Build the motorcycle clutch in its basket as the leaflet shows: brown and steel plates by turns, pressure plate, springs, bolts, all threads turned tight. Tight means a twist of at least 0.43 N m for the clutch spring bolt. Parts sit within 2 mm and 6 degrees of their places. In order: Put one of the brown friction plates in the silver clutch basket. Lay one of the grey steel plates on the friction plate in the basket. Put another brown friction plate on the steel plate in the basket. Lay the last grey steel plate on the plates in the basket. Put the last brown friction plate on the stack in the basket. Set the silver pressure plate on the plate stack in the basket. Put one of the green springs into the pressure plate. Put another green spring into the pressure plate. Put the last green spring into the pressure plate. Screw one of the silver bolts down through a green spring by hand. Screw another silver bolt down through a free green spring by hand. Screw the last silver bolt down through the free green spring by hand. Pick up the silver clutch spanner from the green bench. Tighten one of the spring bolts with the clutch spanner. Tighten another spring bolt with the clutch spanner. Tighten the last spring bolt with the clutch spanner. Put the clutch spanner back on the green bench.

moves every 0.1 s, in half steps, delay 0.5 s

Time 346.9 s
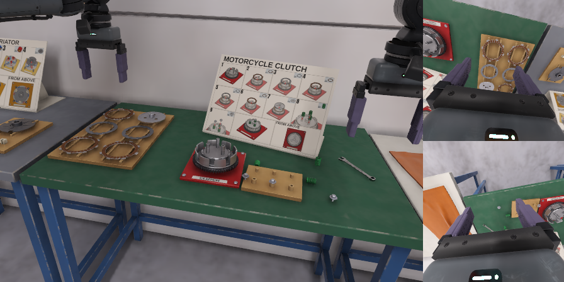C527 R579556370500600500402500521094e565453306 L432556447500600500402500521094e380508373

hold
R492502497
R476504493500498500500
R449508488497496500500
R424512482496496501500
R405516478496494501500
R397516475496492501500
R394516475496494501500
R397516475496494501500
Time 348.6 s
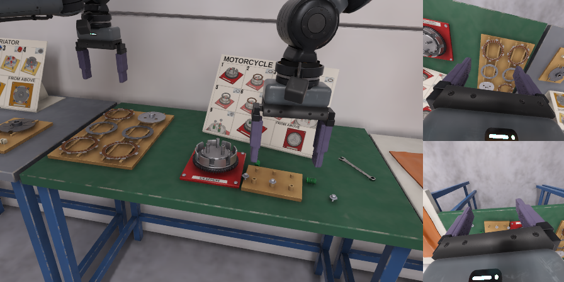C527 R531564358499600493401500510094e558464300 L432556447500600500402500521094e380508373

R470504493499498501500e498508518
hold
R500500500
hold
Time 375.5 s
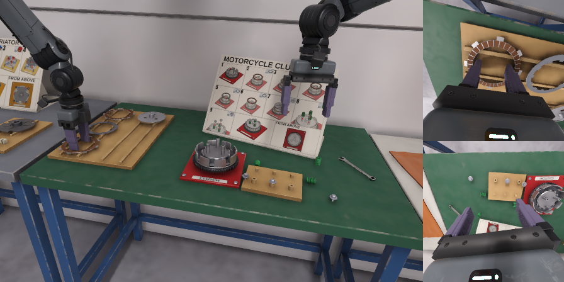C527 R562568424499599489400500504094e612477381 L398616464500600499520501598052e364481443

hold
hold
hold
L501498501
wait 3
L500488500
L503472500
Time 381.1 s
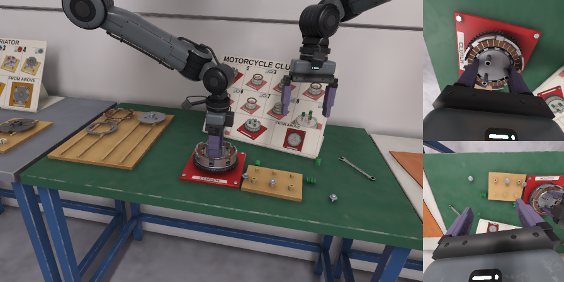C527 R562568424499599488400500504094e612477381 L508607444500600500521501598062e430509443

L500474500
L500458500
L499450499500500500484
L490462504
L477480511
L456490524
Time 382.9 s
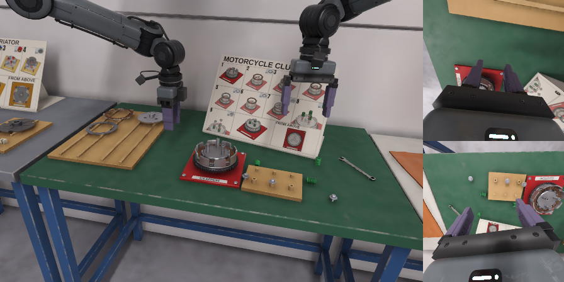C527 R562568424499599489400500504094e612477381 L471595463500600500526500597046e398504443

L409500547500504500500
L409500547500504500500
L409502547500504500500
L411510546500504500500
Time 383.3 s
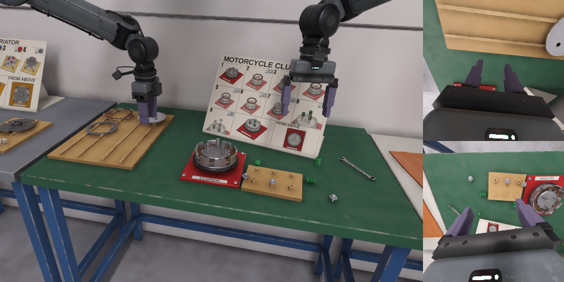C527 R562568424499599489400500504094e612477381 L451595473500600500529500596046e384497446

L411520546
L416540543500504500500
L425556540
L446552528500502500500
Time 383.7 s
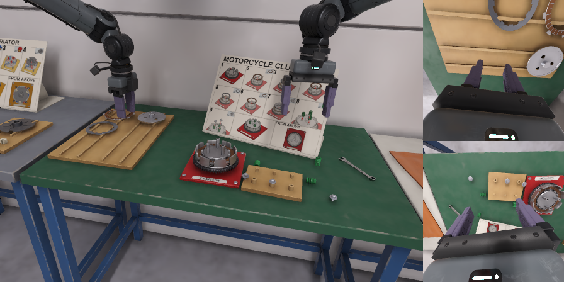C527 R562568424499599489400499504094e612477381 L431595484500600500532500595046e374489449

L466538517501502501500
L484520510
hold
L500500500
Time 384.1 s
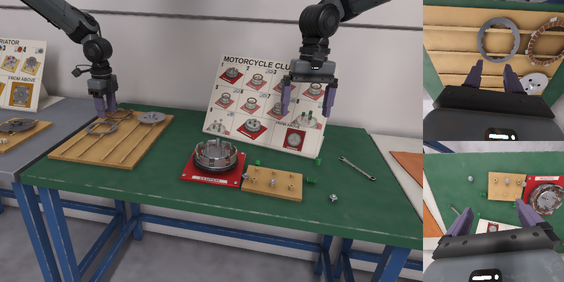C527 R562568424499599489400500504094e612477381 L412602494500600500535500594046e370484451

hold
hold
hold
L500512500
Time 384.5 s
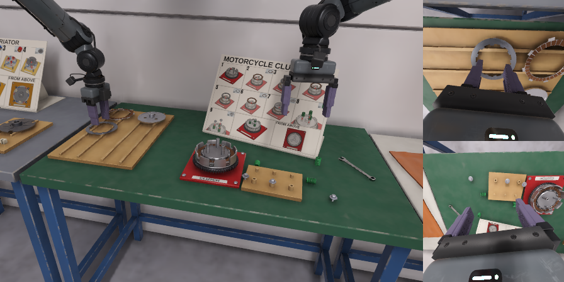C527 R562568424499599488400500504094e612477381 L405609497500600500536500593046e373486453

L500522500
L503528500
L501526501
L500516500
L500506500500500500518
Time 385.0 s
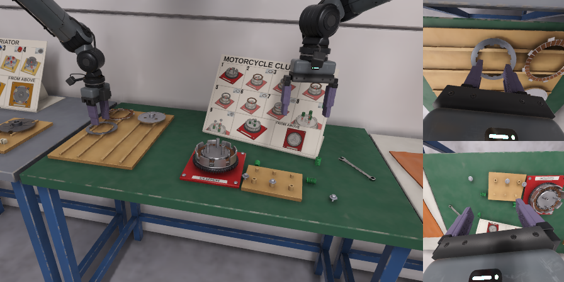C527 R562568424499599488400500504094e612477381 L405609497500600500536500593046e373486453

hold
L500502500
hold
hold
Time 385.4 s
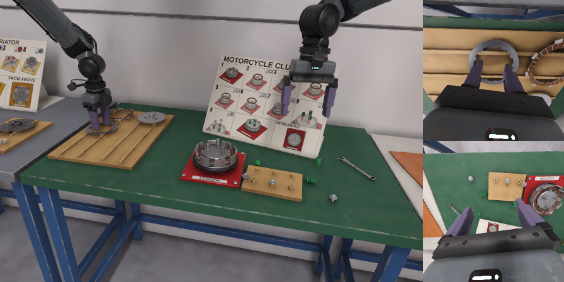C527 R562568424499599488400500504094e612477381 L405615497500600500536500593046e377489454

hold
hold
hold
hold
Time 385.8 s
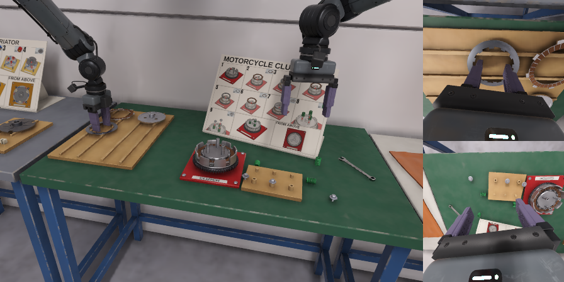C527 R562568424499599488400500504094e612477381 L405616497500600500536500593046e378490454

L500488500
L501472499
L511450494500502500500
L526432486
L550430474500504500500
L570440462499508501500
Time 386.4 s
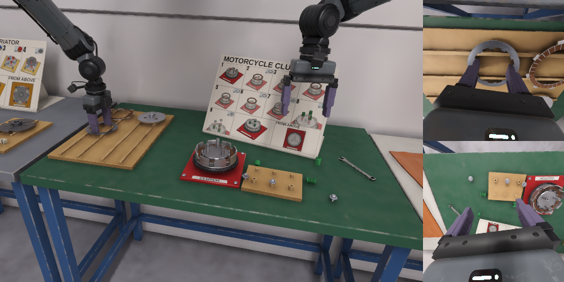C527 R562568424499599488400500504094e612477381 L405616497500600500536500593059e378490454

L588462455497510500500
L595482451499510499500
L595494448500510500500
L594500450500510500500
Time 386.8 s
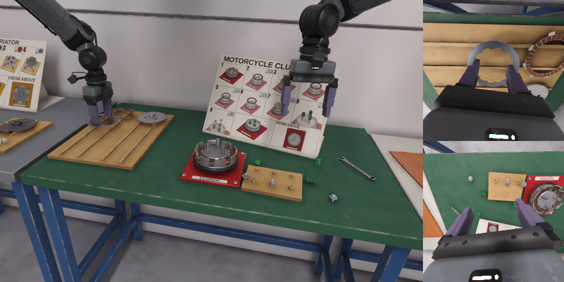C527 R562568424499599488400500504094e612477381 L408605496500600501536500593059e371485452

L595500454500510500500
L595500451500510500500
L595500451500510500500
L594500450499510499500
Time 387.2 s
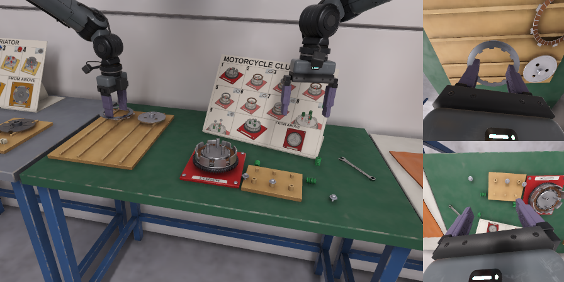C527 R562568424499599488400500504094e612477381 L426596486500600500543500590059e371486451

L595500451499510499500
L592500451500510500500
L592498451500510500500
L594500450500510500500
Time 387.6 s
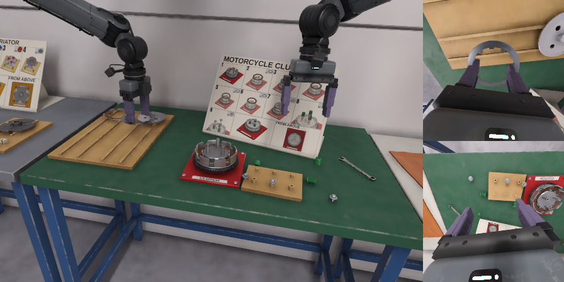C527 R562568424499599488400500504094e612477381 L447596475500600500549500587059e381494449

L595500451500508500500
L595498451500508500500
L594498453500510500500
L589500454500510500500
